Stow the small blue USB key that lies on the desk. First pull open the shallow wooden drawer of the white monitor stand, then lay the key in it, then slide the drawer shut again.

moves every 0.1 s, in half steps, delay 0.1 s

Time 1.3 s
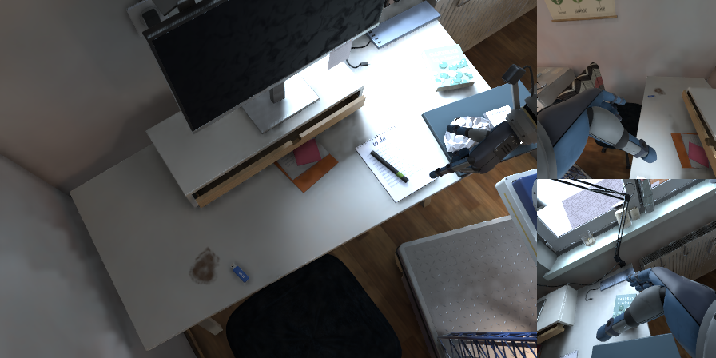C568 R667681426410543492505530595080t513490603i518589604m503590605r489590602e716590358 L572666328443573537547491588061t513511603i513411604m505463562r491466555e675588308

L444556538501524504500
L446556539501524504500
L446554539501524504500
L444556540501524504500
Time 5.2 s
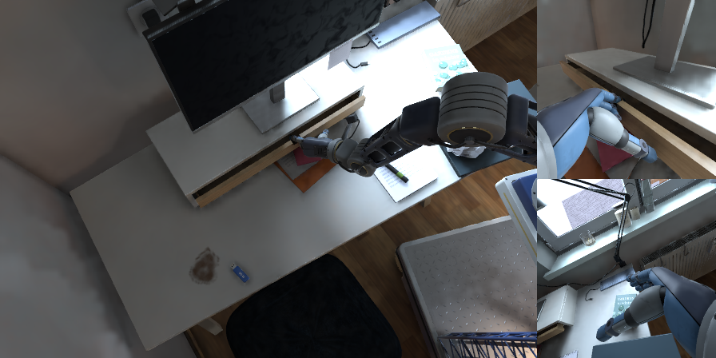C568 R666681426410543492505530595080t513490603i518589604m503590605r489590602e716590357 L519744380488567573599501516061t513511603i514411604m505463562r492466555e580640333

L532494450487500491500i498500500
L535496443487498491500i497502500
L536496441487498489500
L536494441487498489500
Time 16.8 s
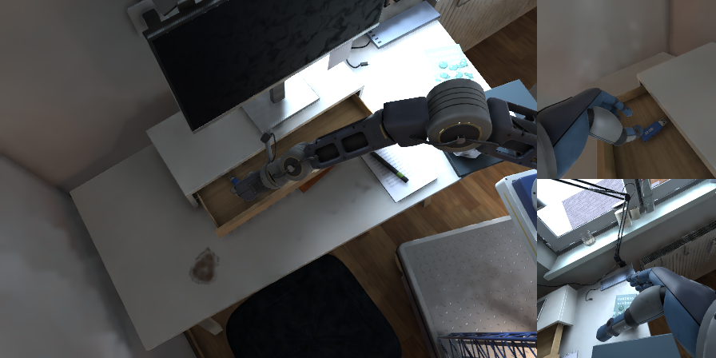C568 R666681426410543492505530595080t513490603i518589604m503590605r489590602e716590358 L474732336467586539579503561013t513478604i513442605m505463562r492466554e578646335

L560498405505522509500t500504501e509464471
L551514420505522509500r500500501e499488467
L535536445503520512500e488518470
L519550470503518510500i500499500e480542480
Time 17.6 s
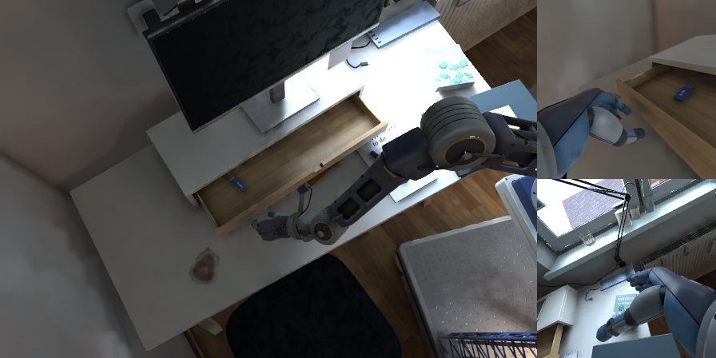C568 R666681426410543492505530595080t513490603i518589604m503590605r489590602e716590358 L485743320468581550590510542018t513482605i512439605m505463562r492466556e575651328

hold
hold
hold
L490496515
L478496535
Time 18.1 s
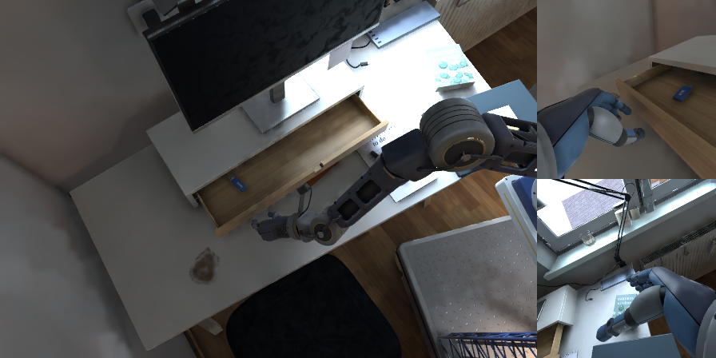C568 R666681426410543492505530595080t513490603i518589604m503590605r489590602e716590358 L484743321468581550590510542018t513482605i512439605m505463562r492466556e575651328

L471498547
L468498550
L465498555
L465498557
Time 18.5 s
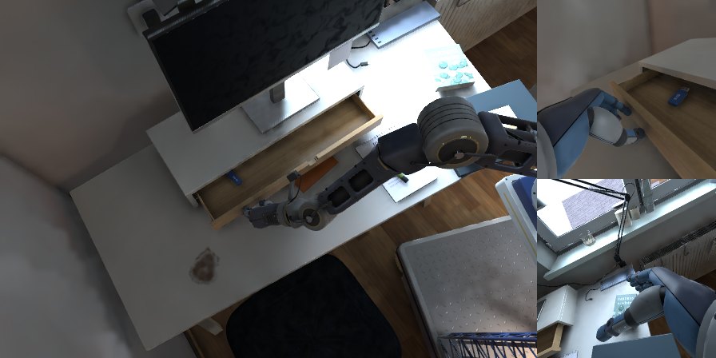C568 R666681426410543492505530595080t513490603i518589604m503590605r489590602e716590358 L478743330468581549590510542017t513482605i512441605m505463562r492466556e574654331

L465498557
L467498556
L467498556i501497501
L469498554
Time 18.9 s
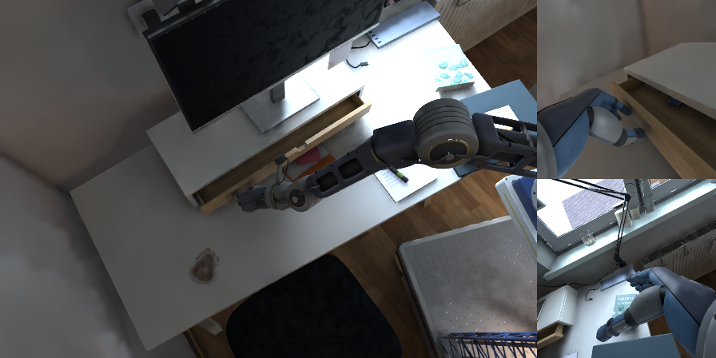C568 R666681426410543492505530595080t513490603i518589604m503590605r489590602e716590358 L470743342468581549590510542018t513482605i512440605m505463562r492466556e573660333

L475498540
L484498527
L487498522i502497500
L489496522
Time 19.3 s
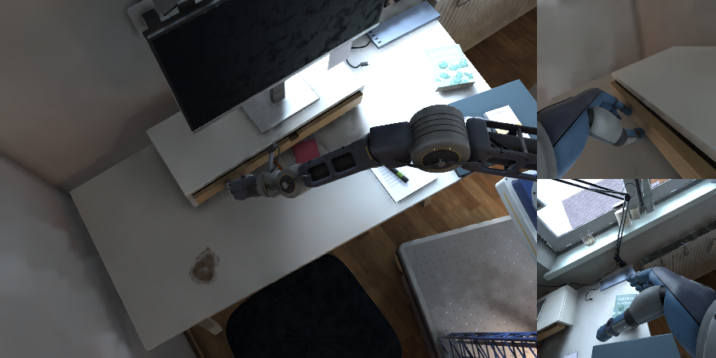C568 R666681426410543492505530595080t513490603i518589604m503590605r489590602e716590358 L466743348468581549590510542018t513482605i512440605m505463562r492466556e573664332

L493496514
hold
hold
L512486484t500506500i501491501
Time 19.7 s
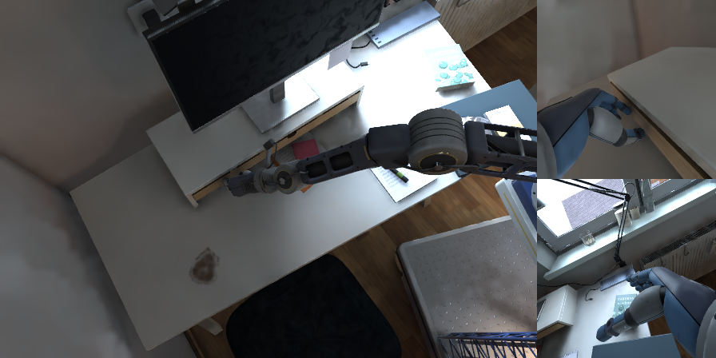C568 R666681426410543492505530595080t513490603i518589604m503590605r489590602e716590358 L466743349468581549590510542018t513482605i513440605m505463562r492466556e572665332

L525474462t500518500i502477500e509456512
L536458441t500528498i500471497
L543444435t500523498i499480497
L545434430
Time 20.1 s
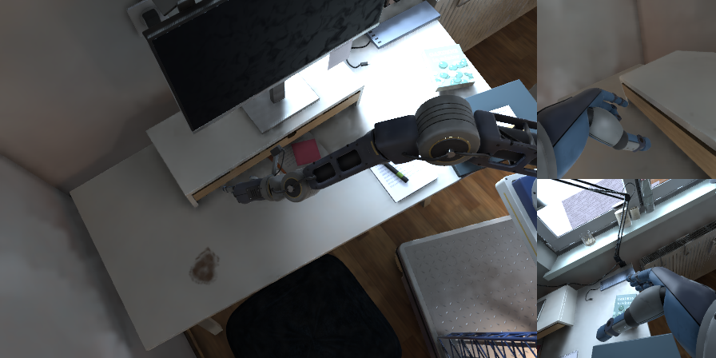C568 R666681426410543492505530595080t513490603i518589604m503590605r489590602e716590358 L472735339468581550590510542055t513506604i514412604m505463562r492466556e575652332

L546434432i499499500
L537444445
L527460460
L513478480
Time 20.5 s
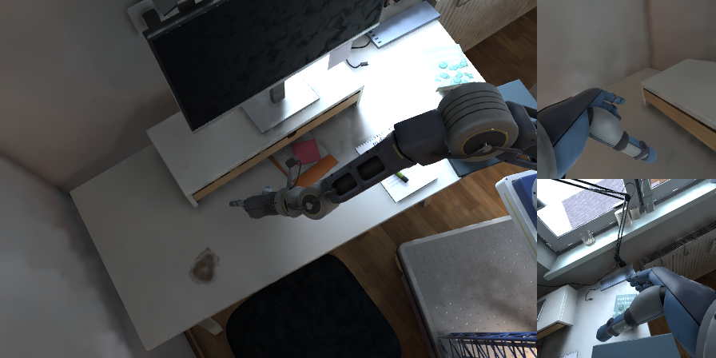C568 R666681426410543492505530595080t513490603i518589604m503590605r489590602e716590358 L480724328468581550590510542061t513510603i513411604m505463562r492466556e579638327

L506492492
hold
hold
hold
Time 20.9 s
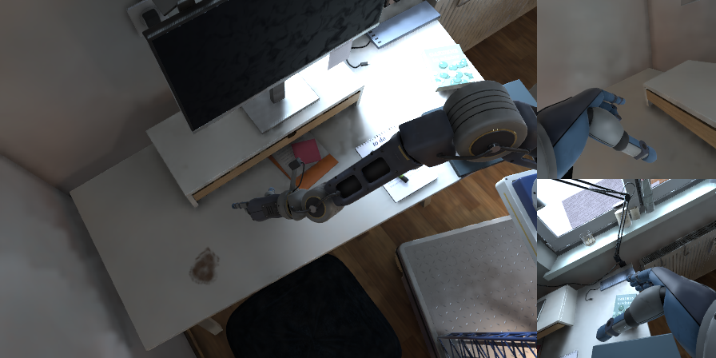C568 R666681426410543492505530595080t513490603i518589604m503590605r489590602e716590358 L480723327468581550590510542061t513510603i513411604m505463562r492466556e580637326

hold
hold
hold
hold
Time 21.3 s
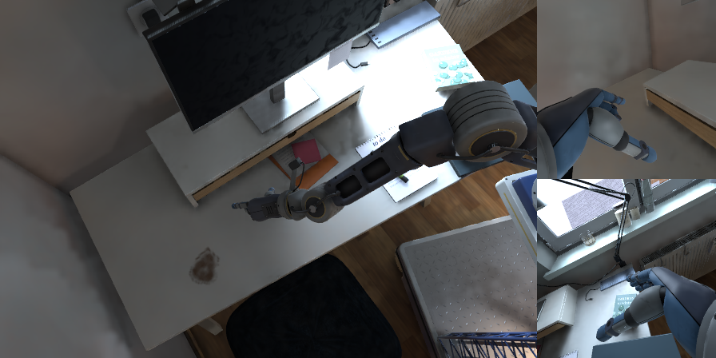C568 R666681426410543492505530595080t513490603i518589604m503590605r489590602e716590358 L480723327468581550590510542061t513510603i513411604m505463562r492466556e580637326

hold
hold
hold
hold
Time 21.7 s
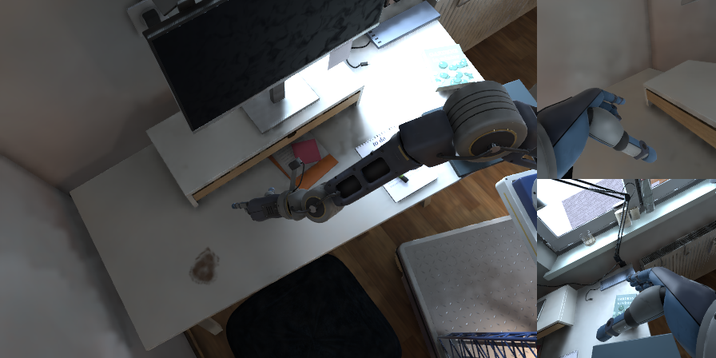C568 R666681426410543492505530595080t513490603i518589604m503590605r489590602e716590358 L480723327468581550590510542061t513510603i513411604m505463562r492466556e580637326

done
